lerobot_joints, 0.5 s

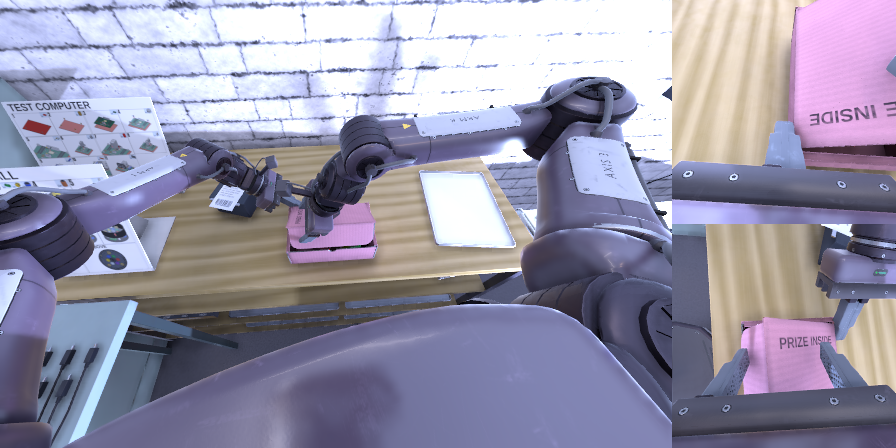R joints 96 45 -99 124 -58 -15 87, 449 -44 145, 33 35 -88, 94 -24 25, 80. L joints 84 16 -107 59 -42 42 42, 571 -44 72, -18 -69 -70, -97 25 0, 0. Torso joints 761. Base. Head -18 56. Camera 123 -23 610, 53 -17 -83, -31 -95 0
{"right_j1.pos": 95.6, "right_j2.pos": 44.8, "right_j3.pos": -99.4, "right_j4.pos": 124.1, "right_j5.pos": -58.2, "right_j6.pos": -14.6, "right_j7.pos": 86.7, "right_grip.pos": 73, "left_j1.pos": 84.5, "left_j2.pos": 16.0, "left_j3.pos": -107.5, "left_j4.pos": 58.9, "left_j5.pos": -41.8, "left_j6.pos": 42.4, "left_j7.pos": 42.5, "left_grip.pos": 0, "t1.pos": 760.9, "forward.pos": 0.0, "left.pos": 0.0, "turn_left.pos": 0.0, "pan.pos": -18.0, "tilt.pos": 55.9}

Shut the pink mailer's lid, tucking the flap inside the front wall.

{"right_j1.pos": 90.4, "right_j2.pos": 44.4, "right_j3.pos": -102.3, "right_j4.pos": 122.7, "right_j5.pos": -53.6, "right_j6.pos": -20.3, "right_j7.pos": 82.4, "right_grip.pos": 72, "left_j1.pos": 84.4, "left_j2.pos": 15.9, "left_j3.pos": -107.5, "left_j4.pos": 58.7, "left_j5.pos": -41.9, "left_j6.pos": 42.6, "left_j7.pos": 42.4, "left_grip.pos": 0, "t1.pos": 760.8, "forward.pos": 0.1, "left.pos": 0.1, "turn_left.pos": 0.0, "pan.pos": -17.9, "tilt.pos": 56.0}
